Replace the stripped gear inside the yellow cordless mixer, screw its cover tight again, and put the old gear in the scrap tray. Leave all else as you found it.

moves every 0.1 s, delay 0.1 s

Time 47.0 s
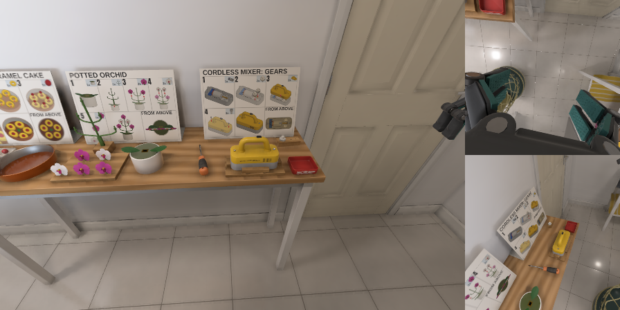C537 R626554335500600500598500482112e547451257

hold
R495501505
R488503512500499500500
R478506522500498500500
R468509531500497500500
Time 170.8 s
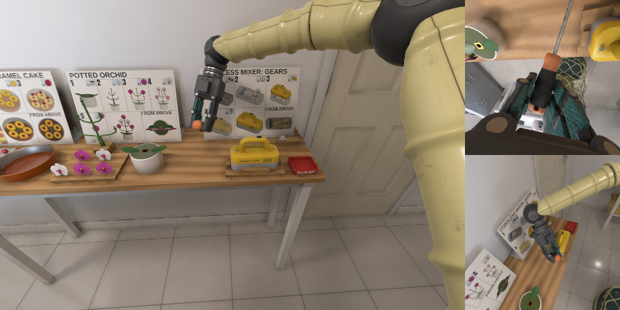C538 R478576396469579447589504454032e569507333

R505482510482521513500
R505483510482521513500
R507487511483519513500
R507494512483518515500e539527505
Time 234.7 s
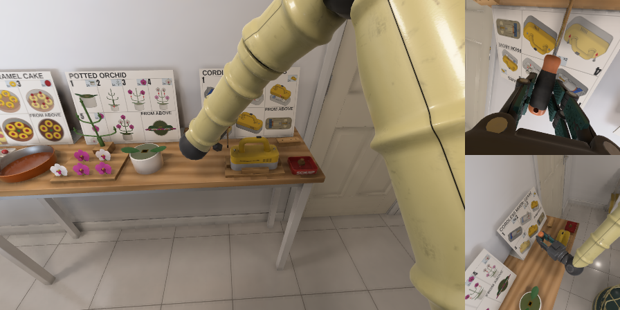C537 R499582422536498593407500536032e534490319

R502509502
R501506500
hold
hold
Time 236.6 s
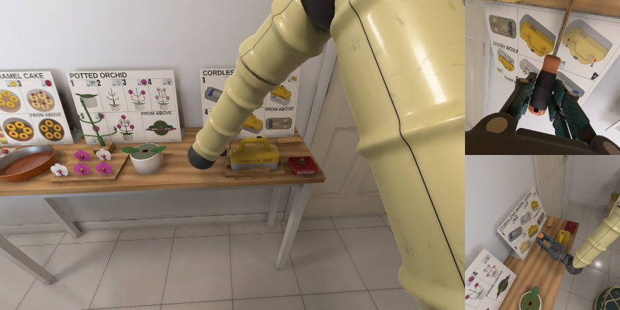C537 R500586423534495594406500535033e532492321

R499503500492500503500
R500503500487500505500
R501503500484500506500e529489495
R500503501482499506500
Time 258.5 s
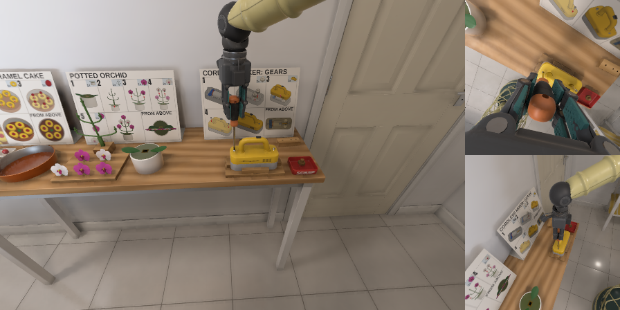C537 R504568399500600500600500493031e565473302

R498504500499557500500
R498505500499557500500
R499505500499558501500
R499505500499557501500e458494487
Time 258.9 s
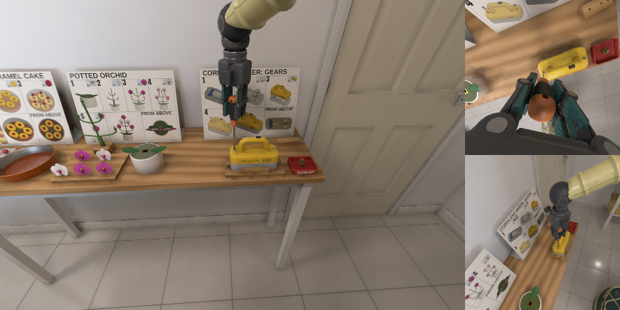C537 R505568399500600500568500427031e547468295

R499505501499556500500e458497488
R499499501499540500500e475499493
R498491501500518500500e501499498
R499488501501487501500e525500505
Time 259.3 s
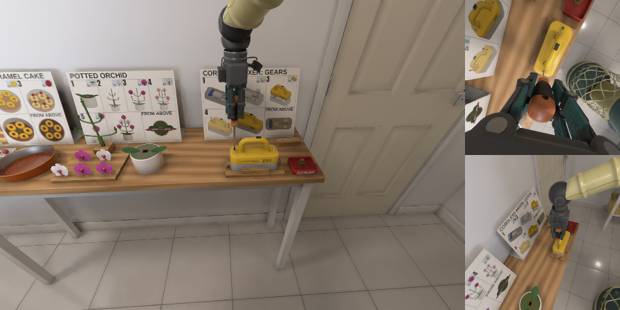C538 R505567399501600499508499400030e538467291

R500492500501459501500e540503512
R500498499500444500500e545507517
R499501500500440500500
R498500499500440500500
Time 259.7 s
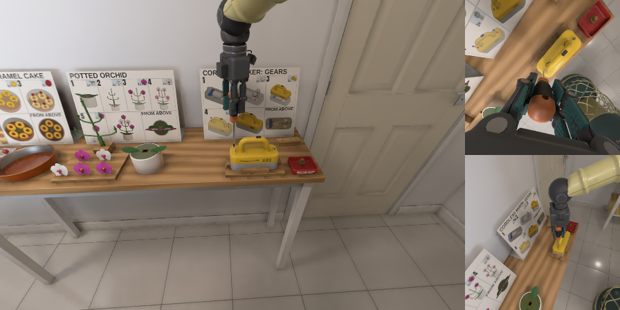C538 R504564399500600500564500423030e555469297

R499499498501440500500e541515519
R499499498501445500500e533513515
R500500499500451501500
R499500498500454500500
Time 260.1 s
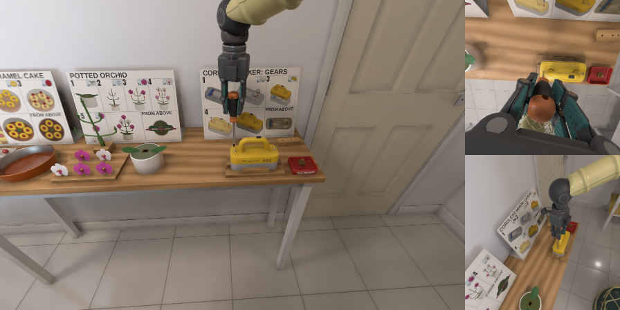C537 R504564398500600500600500506030e570475303

R500500498500450500500
R500500499500444500500
R501499499501441500500e530523518
R501500499501440500500
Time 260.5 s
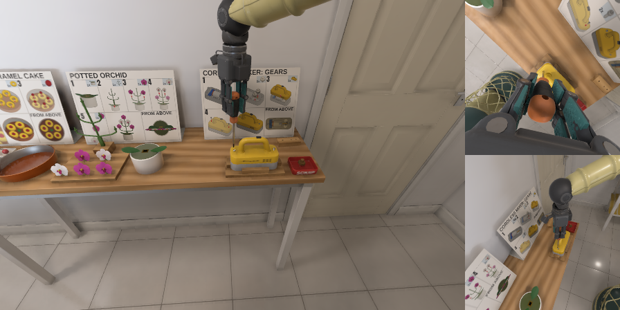C538 R504564398500600500564500577030e582483309

R501500499501441500500
R501500499500442500500e523525516
R501500499500443500500
R502500500501443500500e520525515
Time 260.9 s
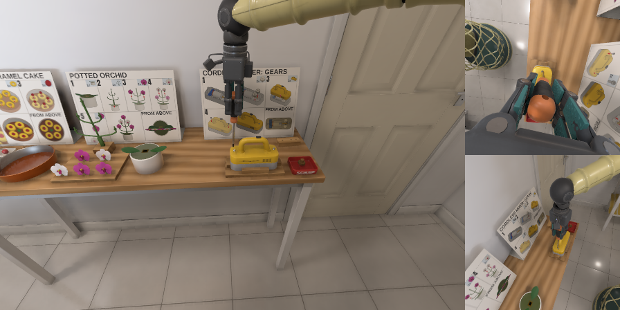C537 R504564397500600500493500600030e592493316

R501500500501444501500
R501500500500445500500e515524514
R501500500500446500500
R501500501501446500500e511522512
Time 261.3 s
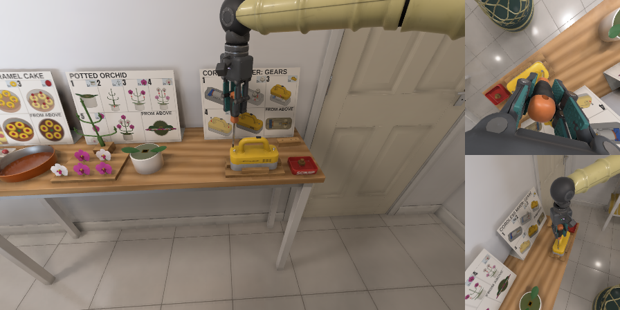C538 R505565397500600500422500562030e598503322

R501499500501445500500
R501500500501446500500e508522511
R500500501501452500500
R500500501500472500500
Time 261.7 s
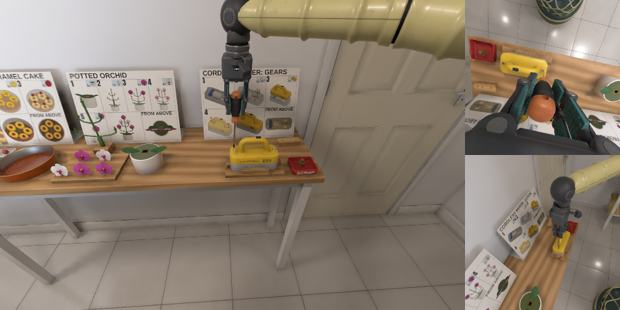C537 R505564398500600500401500487030e602512326

R500499500
hold
hold
R500504501
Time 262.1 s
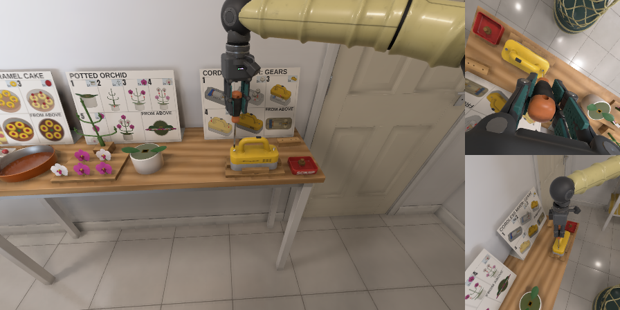C537 R505564398500600500404500471030e602513326

R501508502
R500510501
R500509500500503500500
R500506499500522500500e500497498
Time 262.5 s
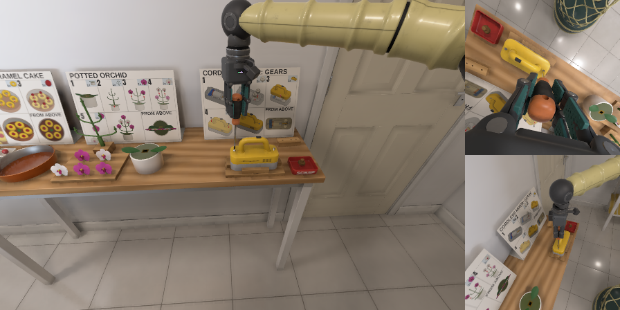C538 R506568398500600499404500472030e602514327

R500503499500543500500e497488494
R499503499499553500500
R498503498499554499500e491479489
R497503498500555499500
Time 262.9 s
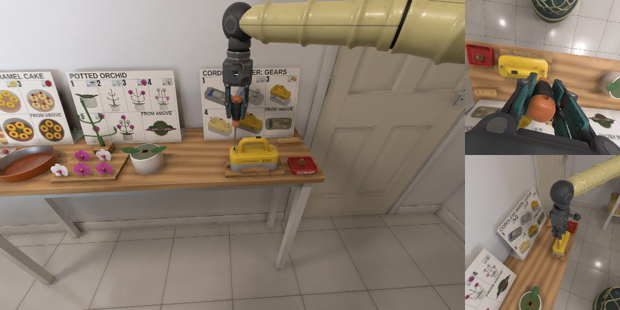C537 R506568398500600500409500542030e600506323

R497503498500555500500e489479489
R497503499499556500500
R497503499499556500500
R497503500500557500500e484477487
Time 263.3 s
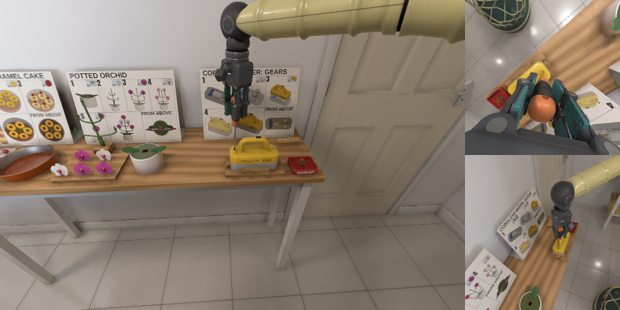C537 R505568397500600499469501595030e594496318

R497503500500558500500
R497504501499557501500
R497504501499557500500e477477486
R497504501500557500500e476478486
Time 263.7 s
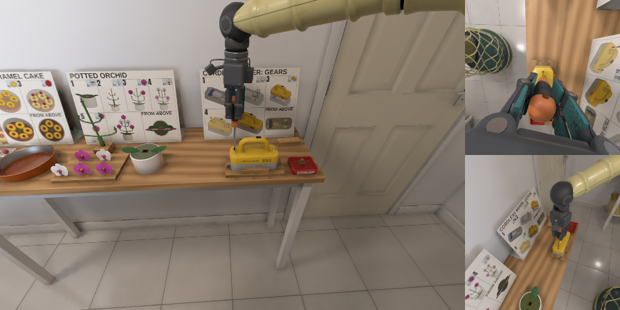C537 R504568398499600499542501591030e585486312

R498504501500557500500e473479485
R498504501499558500500e470479484
R498504501499558500500e467480484
R498504501499557500500e465481484
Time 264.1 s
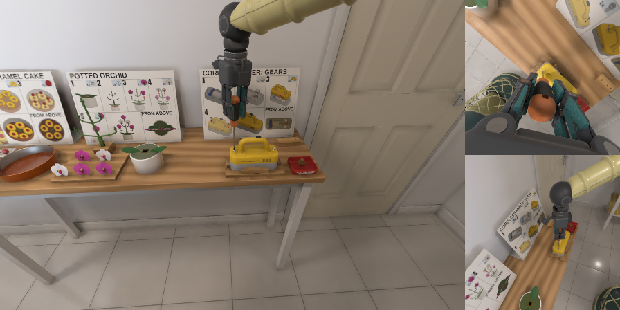C537 R504568398500600500596500528030e573477306

R499504501499557500500e463483484
R499504501499557500500e462485484
R499505500499558500500e460486484
R499505500499558500500e458488484
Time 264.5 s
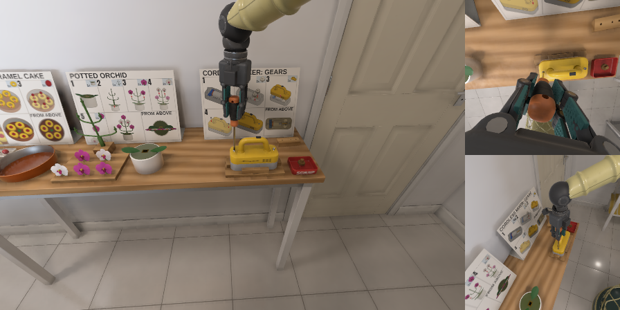C537 R505568399500600500578500437031e557470299

R499505500499557500500e456491484
R499505501499557500500e455494485
R499505501499557500500e455497486
R499499501500540499500e473498491
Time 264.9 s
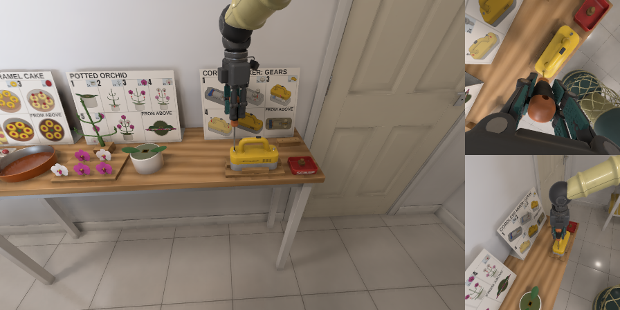C537 R505568399499600499515499401031e539467293

R499491501500517499500e500498497
R500489501501486500500e525499505
R500493500501459501500e539503512
R499498500500444501500e544507516
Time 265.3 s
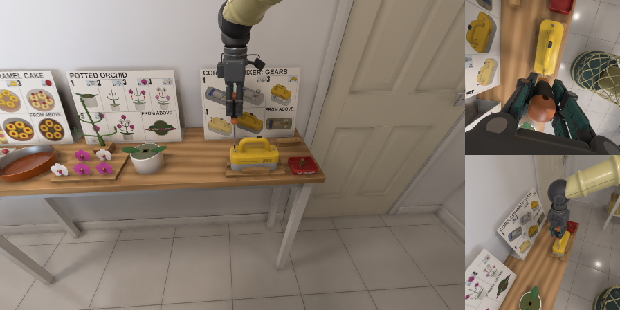C537 R505565399500600500508500400030e546467294

R498500500500441500500e544510518
R498500499501440500500
R499499498501440500500
R500499498500445500500
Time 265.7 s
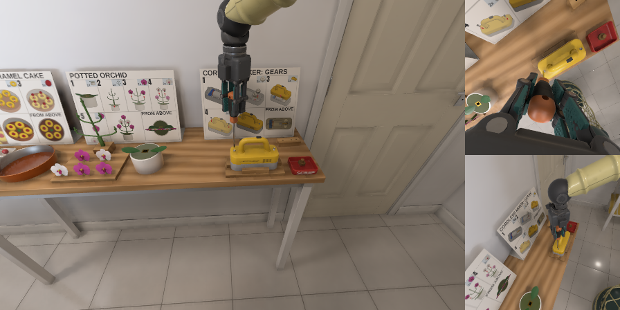C537 R504565399500600500588500453030e563472300

R500500499500452500500
R499500499500454500500
R499499498500449500500
R500499498501443500500
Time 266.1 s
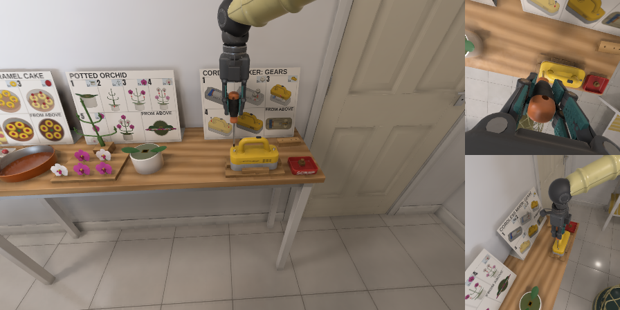C537 R504565398500600500599500515030e575478306

R501500499501441501500e531523518
R501500499500441500500
R501500499500442500500e526526518
R500500499501443500500
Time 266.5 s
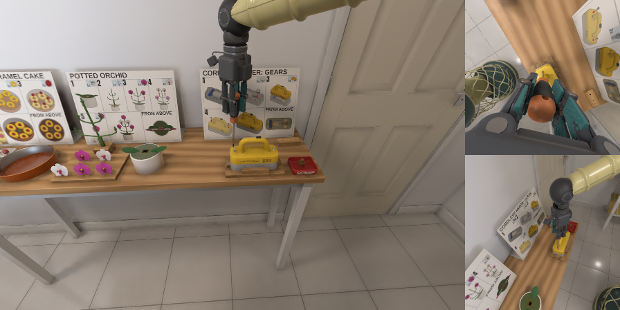C538 R504565398500600500551500586030e587488313

R501500499501443500500e521525515
R502500499501443500500
R501500499500444500500e517524514
R501500500500445500500
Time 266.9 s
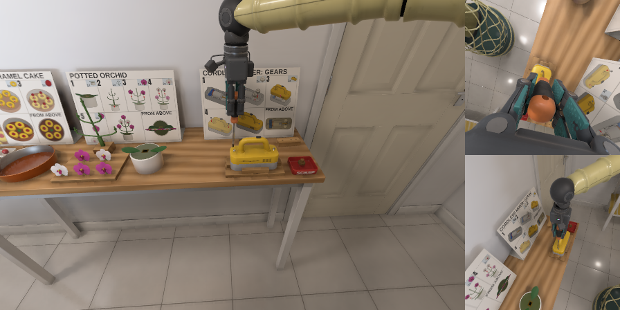C538 R505565397500600500469500595030e596498319

R501500500501445500500e512523513
R501500500501446500500
R501500500501446500500e510522511
R501500501500446500500
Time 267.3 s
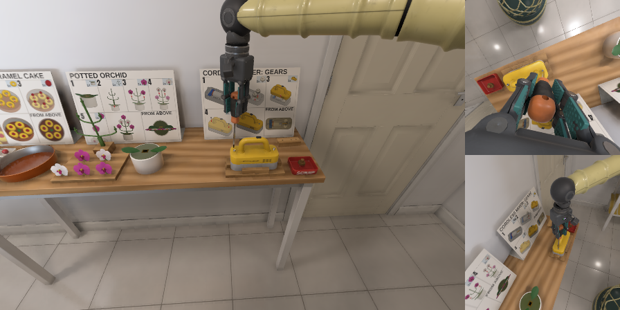C538 R505565397500600500409500542030e601508324

R501500501500452500500e506519510
R500500501500472500500
R500500500
hold
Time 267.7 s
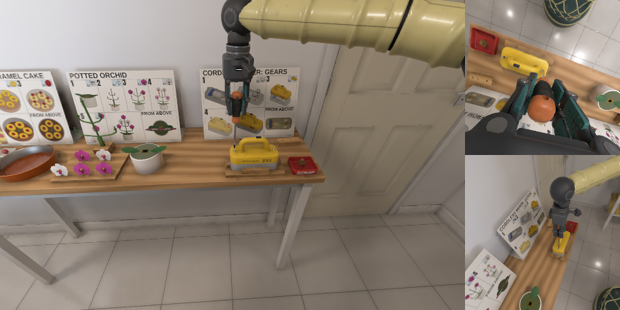C538 R506565398500600499401500489030e602513326

hold
R500503501
R500507502
R500510502500499500500
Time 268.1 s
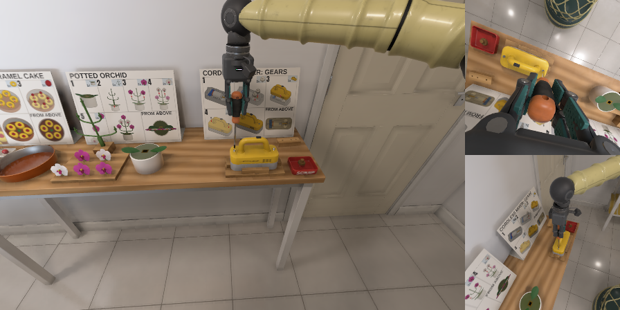C537 R506566398500600500401500489030e602513327

R500510501500503500500
R500506499500523500500e500496497
R500504498500543500500e497487493
R499503498499552500500e494481491
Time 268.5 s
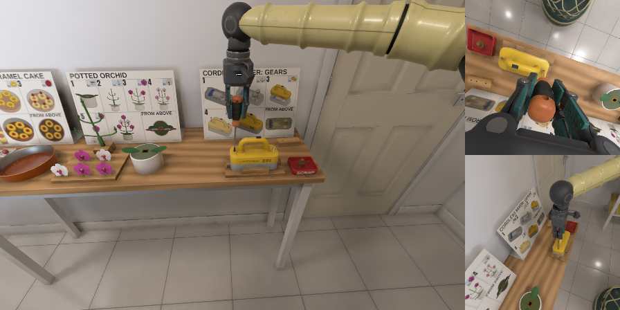C537 R506568398499600500401499511030e602511326

R498503498499554499500
R497503498499555499500e489479489
R497503498499555500500
R498503499499555501500e488479488
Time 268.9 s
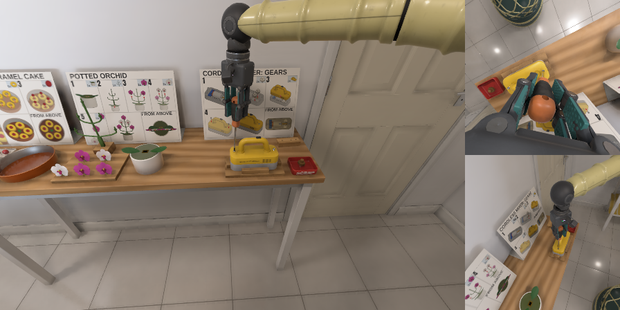C537 R506568398500600500439500579030e597502321

R497504499499557501500
R497504499499558500500e483477487
R496504500499558499500e481477487
R497504501499557500500e479477487
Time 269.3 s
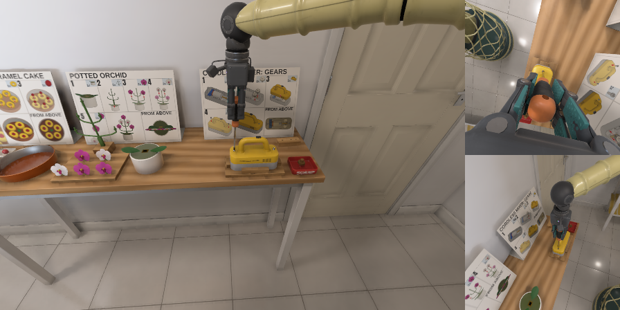C537 R505568398500600500518500598030e590491315

R497504501499557500500e477477486
R497504501500558500500e475477485
R497504501500557500500e472478484
R498504501499558500500e470479484
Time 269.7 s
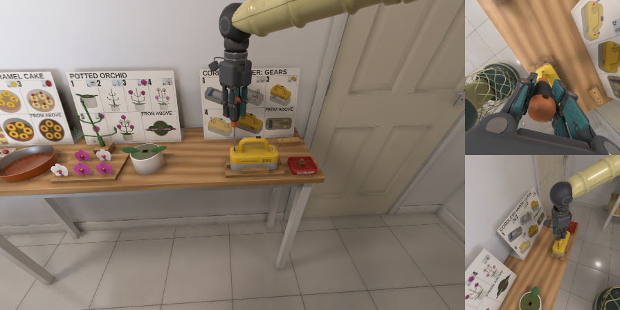C537 R504568398500600500586500551030e579482309

R498504501499558500500e468479483
R499504501499558500500e466480483
R499505501499558500500e463482483
R499505501499557500500e461485484
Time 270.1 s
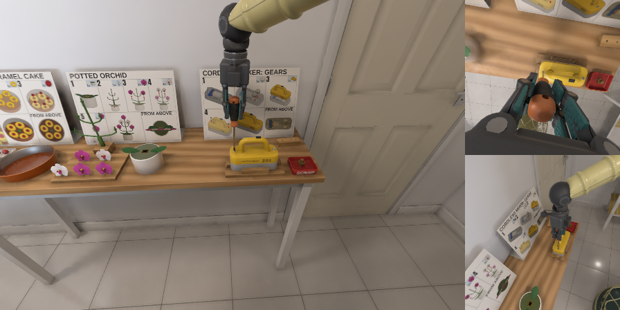C537 R505568399499600500595501469030e565473302

R499505501499558499500e459486483
R499505500499558499500e458488484
R499505500500557499500e456490483
R499505500500557500500e454493484
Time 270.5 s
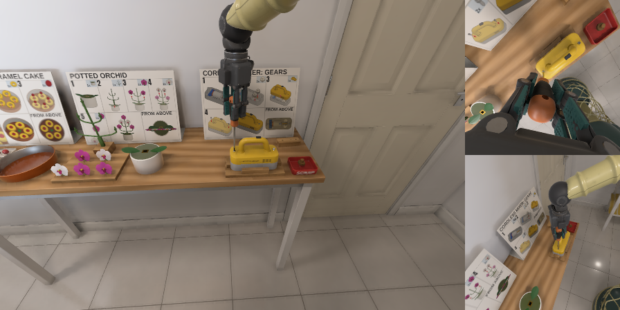C537 R505568399499600500529500404031e548468295

R499505501499557500500e453497485
R499499501500541499500e472498491
R499492501e500498497
R500489501501486500500e524499505
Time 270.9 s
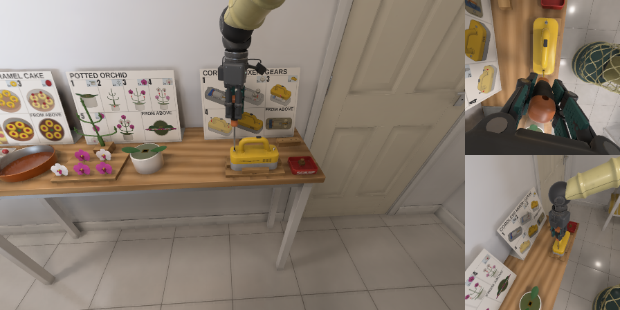C538 R505568399500600500473500404030e538467291

R501492500500459501500e539503512
R499498500500445500500e544507517
R498500500500441500500
R499500499500440500500
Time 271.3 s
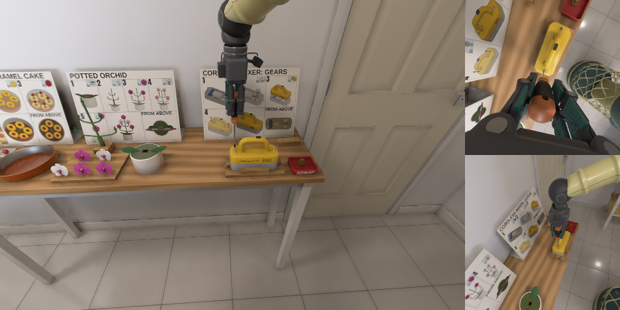C538 R504565399500600500533500406030e555469297

R499499498501440501500e542515518
R499499498501445501500
R500500499500451500500e525512512
R499500499500454500500
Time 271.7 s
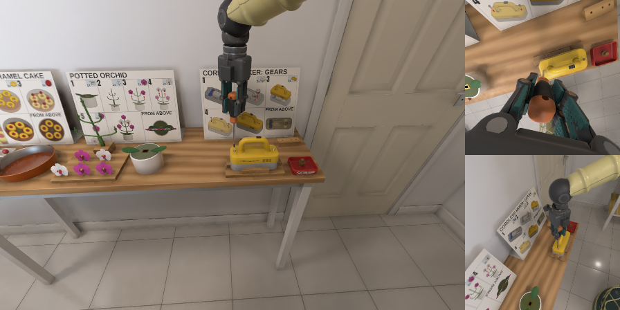C538 R504565398499600500593501463030e570475303

R498499498500450500500
R500500499501444500500e530521517
R502500499501441500500
R501500499501440500500e529525518
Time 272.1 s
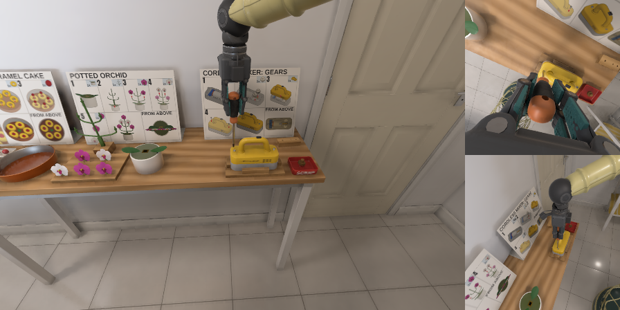C537 R504565398500600500592500540030e582483309

R500499499501441500500
R501500499500442500500e523525516
R501500499500443500500
R501500499501443500500e519525515
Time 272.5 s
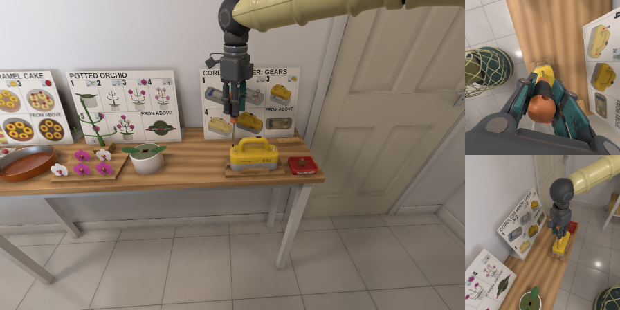C537 R505565398500600500528500596030e592493316

R501500499501444500500
R502500500501445500500e515524514
R501500500500445500500
R501500500500445500500e511523512
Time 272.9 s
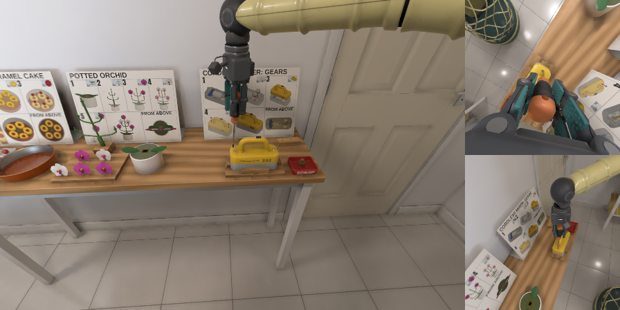C537 R505565398500600500448500585030e598503322

R500500500501446500500
R501500501501446500500e508522511
R501500501501452500500
R500500501500472500500
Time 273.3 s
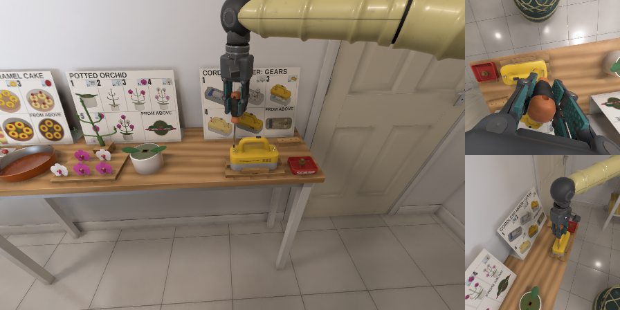C537 R505565398500600500402500521030e602512326

hold
R499499499
hold
R500501501
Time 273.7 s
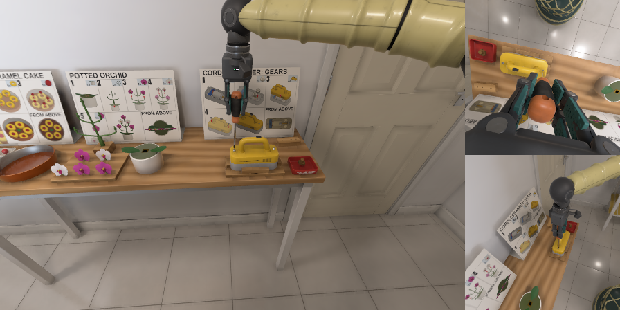C538 R505565398500600500400500506030e602512326

R500504502
R500508503
R500510502
R500509501500506500500e502504502
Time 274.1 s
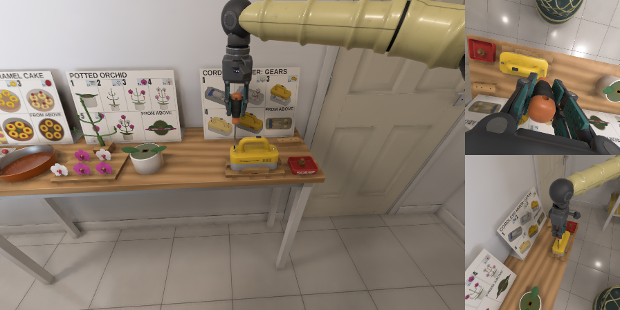C538 R506568399500600499400500506030e602514327

R500505499500527500500e500495497
R500503499500545500500e497485492
R499503498499553500500
R498503498499555500500e492479489
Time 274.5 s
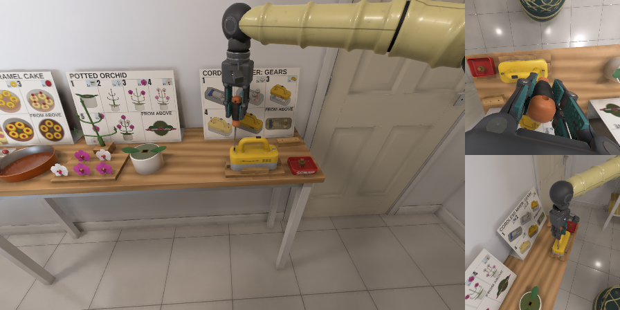C537 R506569399499600500413500550030e600509325

R498503498499555500500
R498504499499555500500e489479489
R497504499500556500500e487479489
R497504499500556500500e485477488
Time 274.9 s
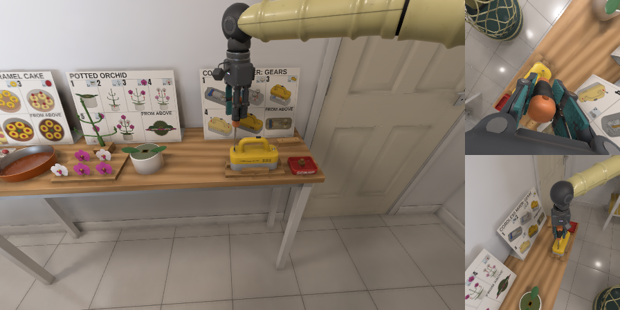C537 R506569398500600499477500597030e596499320

R497504500500557500500e483476486
R497504500500557500500e480476486
R497504501499557500500e478477486
R497504501499558500500e475476485
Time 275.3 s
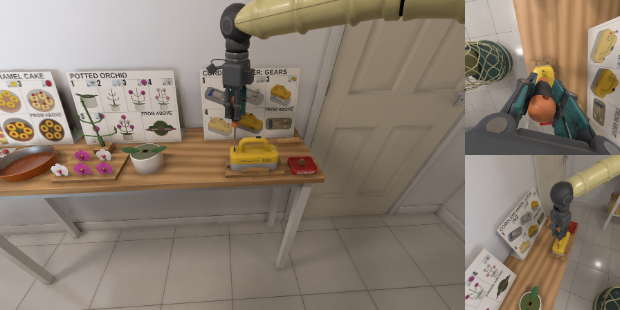C537 R505568398500600500558501582030e587489314

R497504501500558500500e474477485
R497504501500558500500e472478484
R498504502500557500500e469479484
R498504502500557500500e467480484
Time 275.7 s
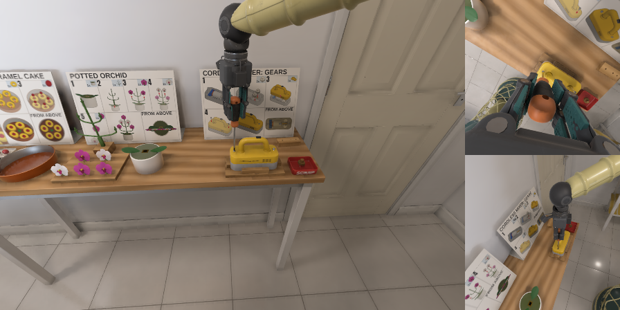C537 R504568398500600499600500500030e576479307

R498505501500558500500e465480483
R499505501500558500500e463482483
R499505501500557500500e462484483
R499505501500557500500e460486483
